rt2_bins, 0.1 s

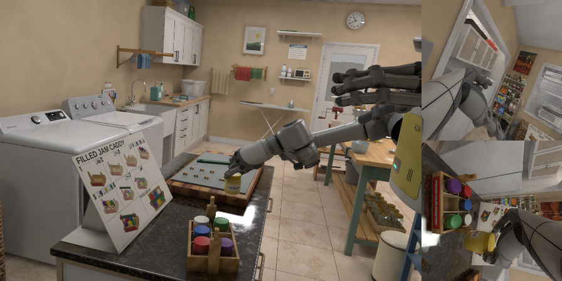R 614 29 1135, 53 -46 -71, 65 76 0, 25, tips 14 22 134, 17 79 135, 7 48 68, -11 46 60. L 391 470 1434, 87 -37 -34, -49 -78 -40, 104, tips 9 10 133, 25 -112 135, 6 -113 135, -11 -113 131. Base. Camera 498 975 1465, 20 -95 -23, -97 -23 9

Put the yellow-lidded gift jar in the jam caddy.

0 128 146 128 128 129 129 230 128 128 128 128 128 128 128 128 128 128 128 128 128 128 128 128 128 128 0 128 128 128 128 128 128 128 128 128 128 128 128 128 128 128
